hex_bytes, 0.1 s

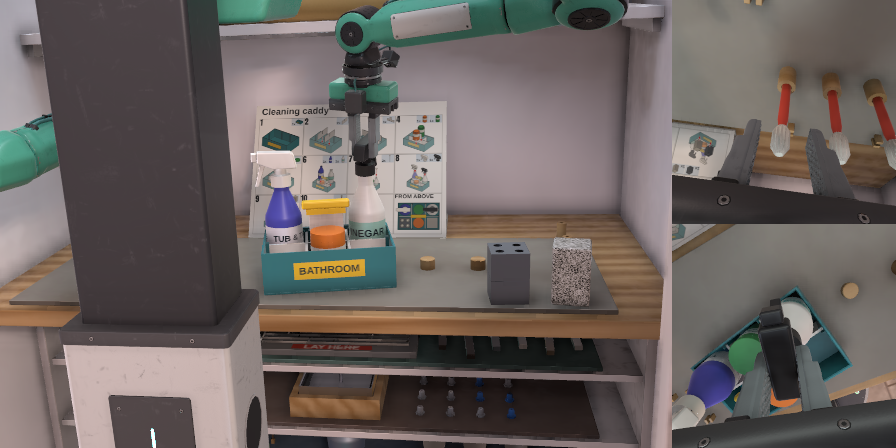R 39 257 1365, -1 99 14, 91 6 -42, 21. L -330 343 1431, 9 90 42, -98 0 21, 40. Base. Camera 1287, -1 28 96, 100 5 0

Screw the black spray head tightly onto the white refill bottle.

8147F28157C67847FFFFF800800800800800800A3A800800800
